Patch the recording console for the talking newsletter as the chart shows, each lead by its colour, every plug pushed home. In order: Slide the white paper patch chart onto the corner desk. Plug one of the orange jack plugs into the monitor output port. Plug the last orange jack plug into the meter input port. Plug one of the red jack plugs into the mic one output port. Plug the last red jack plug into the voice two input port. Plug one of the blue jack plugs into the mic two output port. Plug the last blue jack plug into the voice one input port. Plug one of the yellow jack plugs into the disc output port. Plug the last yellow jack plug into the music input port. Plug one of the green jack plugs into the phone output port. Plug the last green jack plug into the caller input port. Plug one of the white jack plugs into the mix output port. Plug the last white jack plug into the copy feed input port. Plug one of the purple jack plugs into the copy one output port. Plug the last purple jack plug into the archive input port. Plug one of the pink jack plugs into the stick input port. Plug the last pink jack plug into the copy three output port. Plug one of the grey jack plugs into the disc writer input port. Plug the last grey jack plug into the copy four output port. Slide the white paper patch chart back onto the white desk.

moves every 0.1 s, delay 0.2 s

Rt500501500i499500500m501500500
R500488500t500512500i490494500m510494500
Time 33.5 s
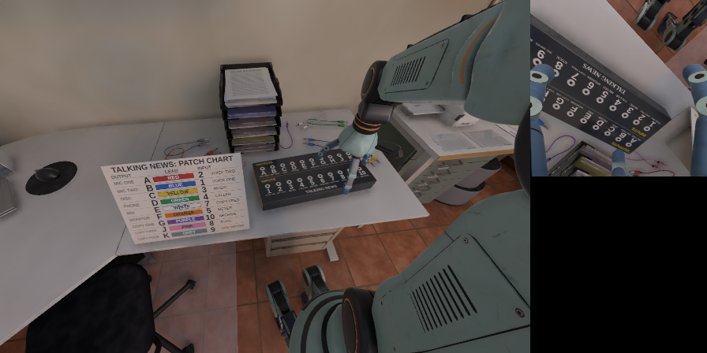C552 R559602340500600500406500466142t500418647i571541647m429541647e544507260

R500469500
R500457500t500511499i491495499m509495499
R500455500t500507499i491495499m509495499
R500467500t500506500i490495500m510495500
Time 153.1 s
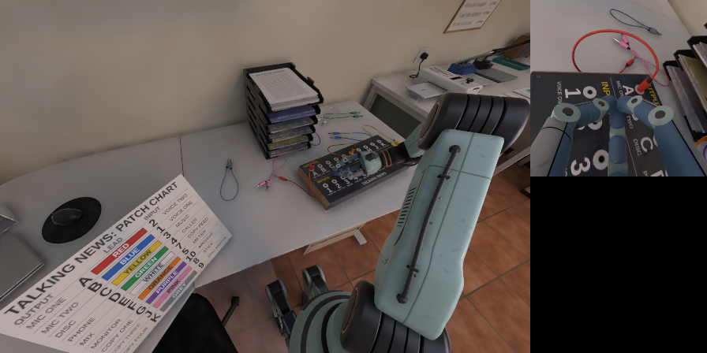C552 R573638365413549505509505599000t500490647i506503648m493503648e586547314

Ri493496497m508496496
Rt500498498i498499497m503499497
R500499500t500491500i508505499m493505499
Rt500486500i514509499m487509499
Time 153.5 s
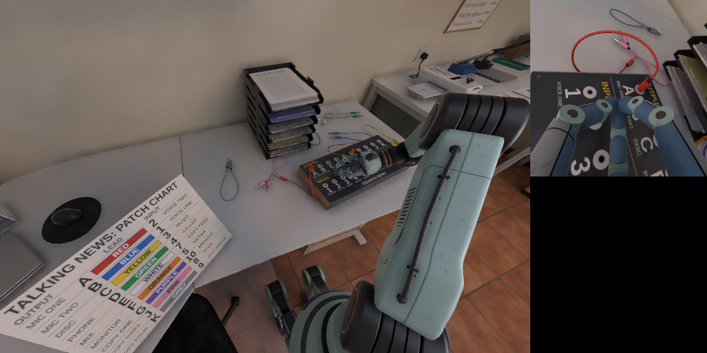C552 R573638365413549505509505599000t500491647i506503648m493503648e586547314

R500498500t500487500i514508500m487508499
R500491500m490506500
R500482500
R500474500i502501500
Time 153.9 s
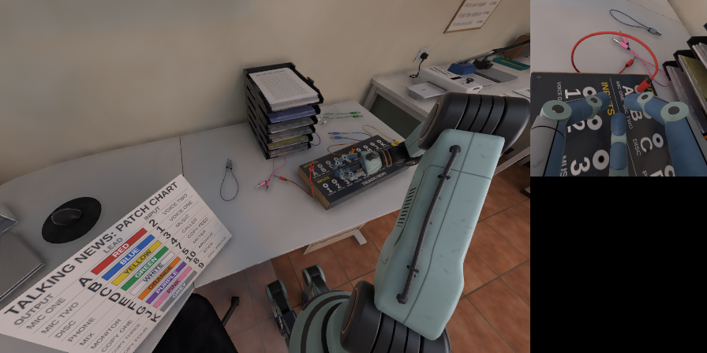C552 R573637365413549505509505599026t500478647i518510646m483510646e585546313

R500470500
R499472500
R499477500
R500486500
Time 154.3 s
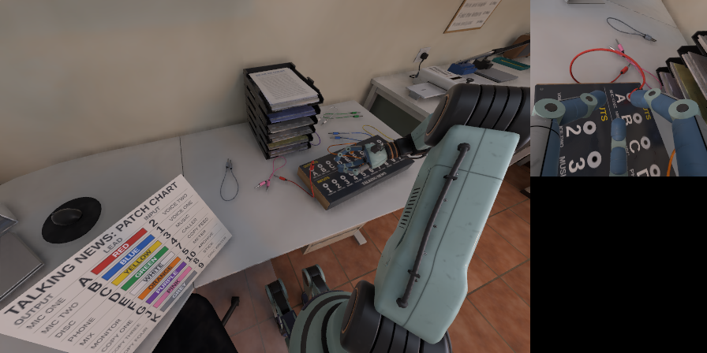C552 R573625365413550506509505599032t500476646i521512646m479512646e582539309

hold
R500500500
hold
R500498500t500504500i496498500m504498500
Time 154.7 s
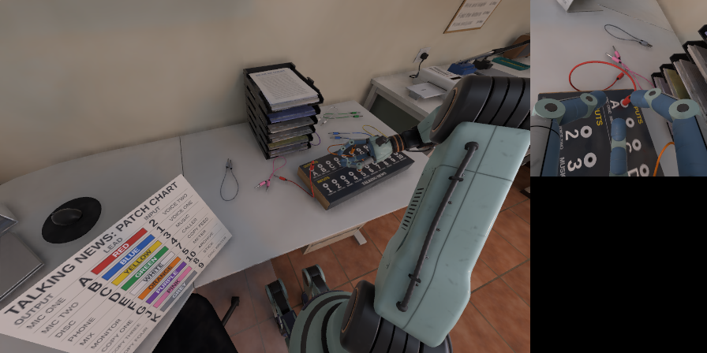C552 R573620365413549505509505599032t500476646i521512646m479512647e581538308

R500485500t500507497i490495496m510494496
R500471500t500504500i496498500m504498500
R500466499t500510496i487493494m513492494
R500467500t500499502i502501502m498501502
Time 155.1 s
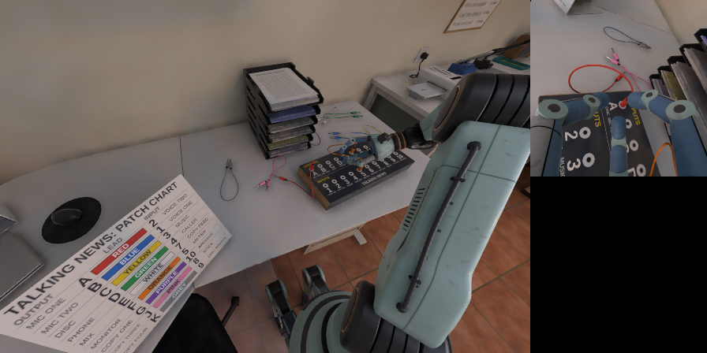C552 R573614365413549505509505599019t500481645i514508645m486509645e580535306

R500481500t500507497i490494495m510494495
R500493500t500495502i507504503m493504503
hold
Rt500495503
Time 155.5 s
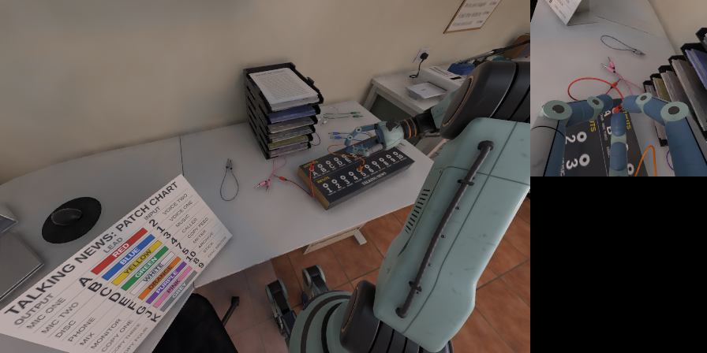C552 R573605365413549506509505599008t500486644i509505643m491505643e578531303

hold
B500499500
B500496500
B500492500
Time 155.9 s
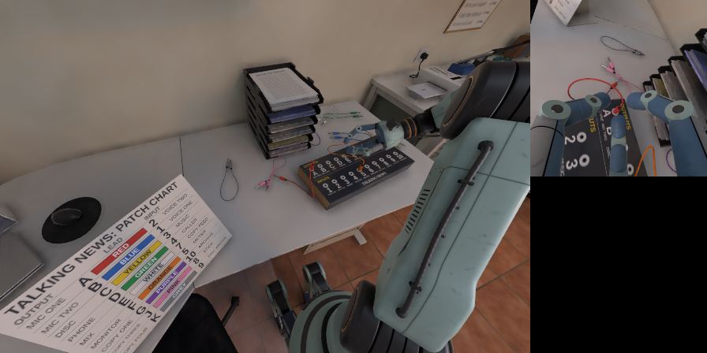C552 R573605365413549505509505599023t500481647i517510646m483510646e578531303

B500489500
B500487500
B500484500
B500481500
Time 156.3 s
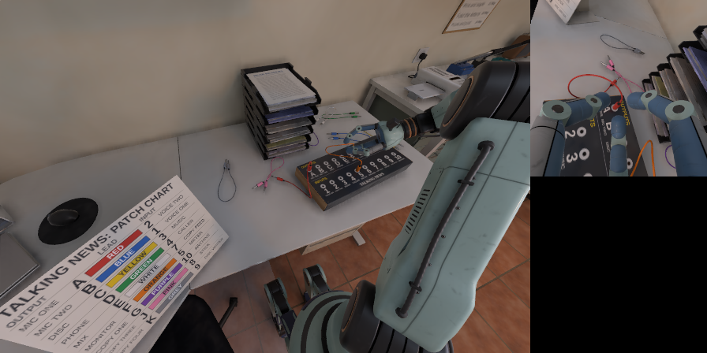C552 R573605365413549505509505599023t500481647i517510646m483510646e578531303

B500479500
B500477500
B500474500
B500472499
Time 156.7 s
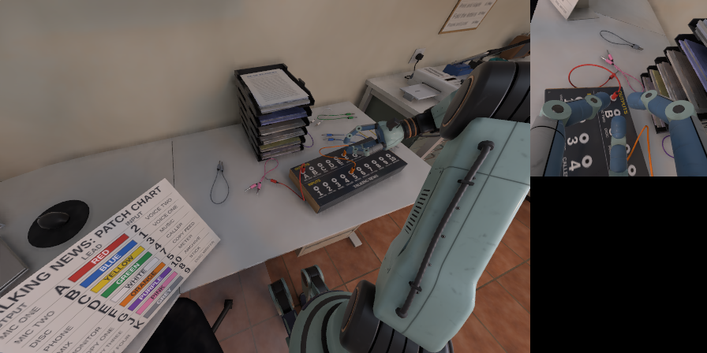C552 R573605365413549506509505599023t500481647i517510646m483510646e578531303

B500470499
B500468500
B499466500
B499465500
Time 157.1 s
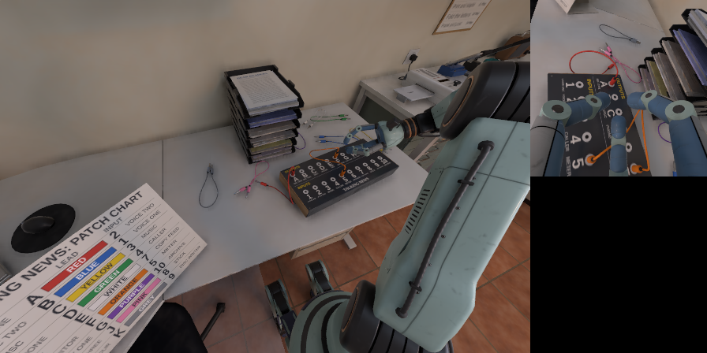C552 R573605365413549506509505599023t500481647i517510646m483510646e578531303

B500464500
B500463500
B500462500
B500461500
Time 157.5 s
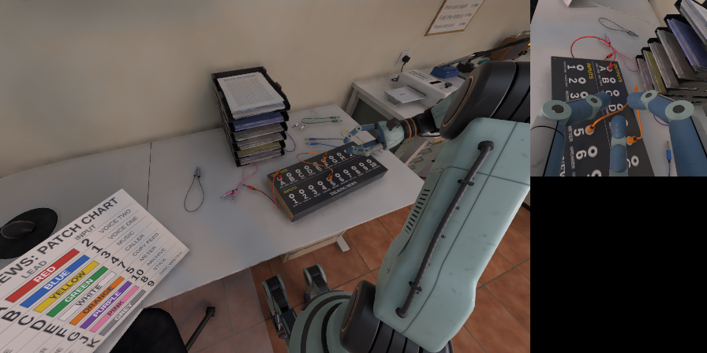C552 R573605365413549505509505599023t500481647i517510646m483510646e578531303

B500461499
B500461499
B500461500
B500461500
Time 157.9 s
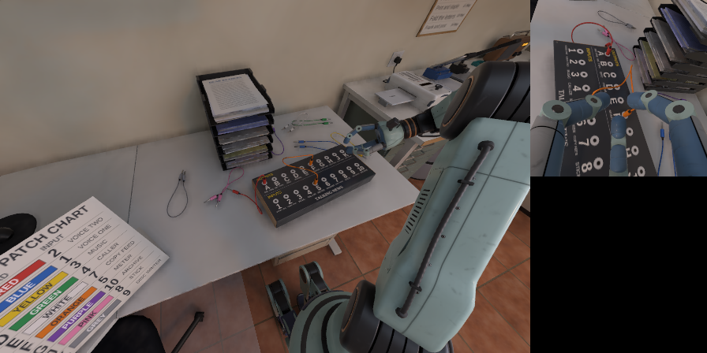C552 R573605365413549505509505599023t500481647i517510646m483510646e578531303

B500462500
B500463500
B500464500
B499464500
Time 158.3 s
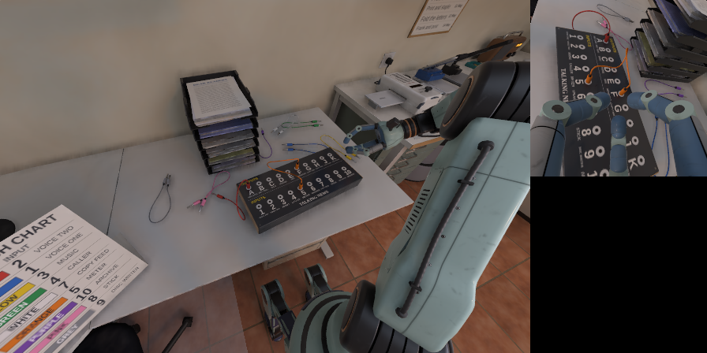C552 R573605365413549505509505599023t500481647i517510646m483510646e578531303

B499466500
B500468499
B500470499
B500472500
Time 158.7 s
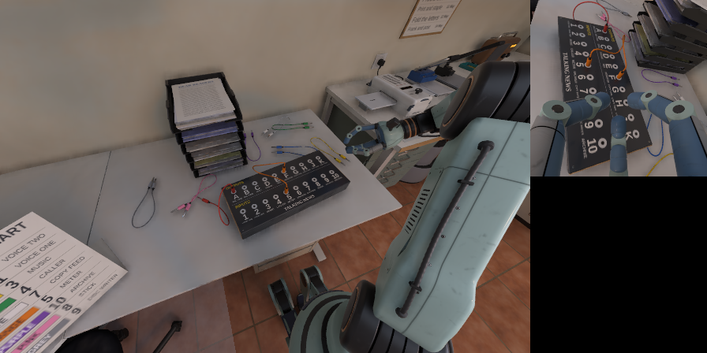C552 R573605365413549505509505599023t500481647i517510646m483510646e578532303

B500474500
B500476500
B500479500
B500481500
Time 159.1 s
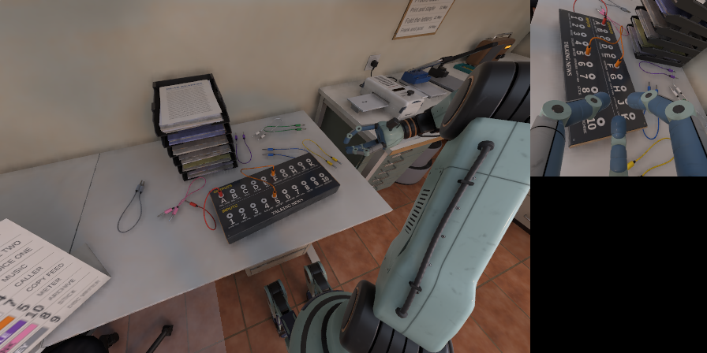C552 R573605365413549505509505599023t500481647i517510646m483510646e578531303

B500484500
B500486500
B500489500
B500492500
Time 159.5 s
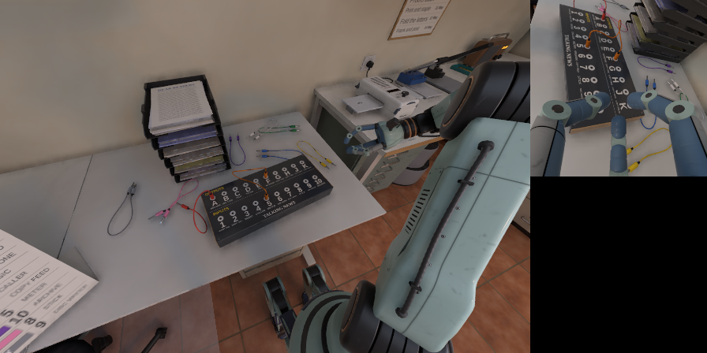C552 R573605365413549505509505599023t500481647i517510646m483510646e578532303

B500496500
hold
hold
R483501497500499499500
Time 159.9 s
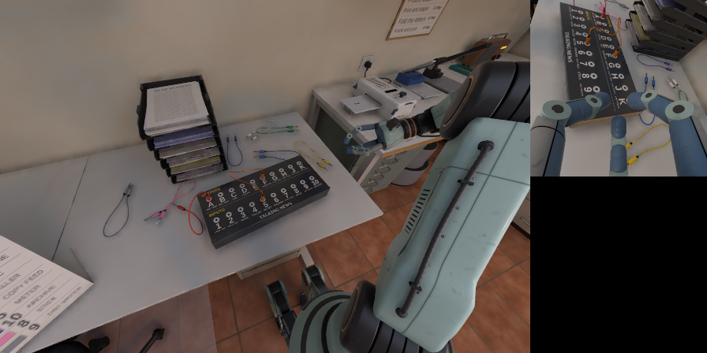C552 R573605365413549505509505599023t500481647i517510646m483510646e578532303

R466501494501496498500
R450501492502491495500
R439502490503486492500
R434502490505482490500
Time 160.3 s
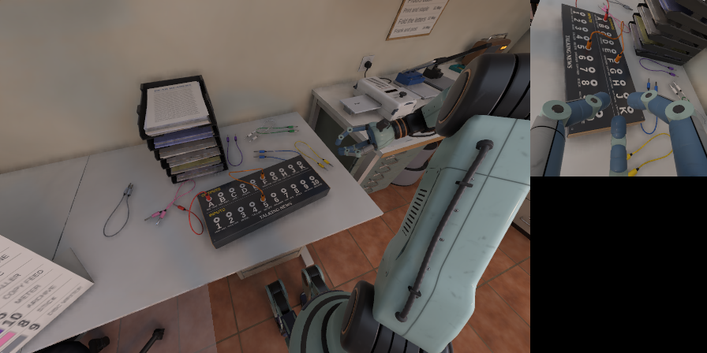C552 R559605363415553500502503600023t500481647i517510646m483510646e570527301

R433501489506479489500
R431501489507476489500
R431502489509474489500
R431502490511472490500
